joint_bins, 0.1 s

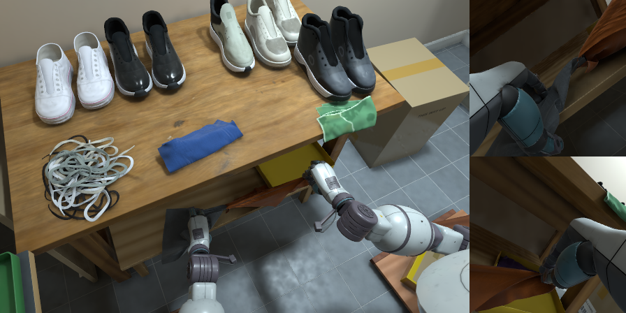R joints 65 37 -45 136 -24 -85 62, 722 -129 568, 58 -9 -81, 80 -14 59, 0, tips 19 49 154, 30 60 154, 5 62 155. L joints 47 35 -16 110 14 -40 22, 789 254 360, 39 -7 -92, -90 17 -40, 80, tips 22 -8 153, 30 -108 155, 6 -109 154. Torso joints 89. Base. Camera 342 345 1495, 50 -25 -83, -43 -90 1

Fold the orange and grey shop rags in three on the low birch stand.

128 128 128 128 128 128 128 0 128 128 128 128 128 128 128 128 128 134 131 125 127 137 116 127 169 128 128 128 128 128 128 128 128 128 128 128 128 128
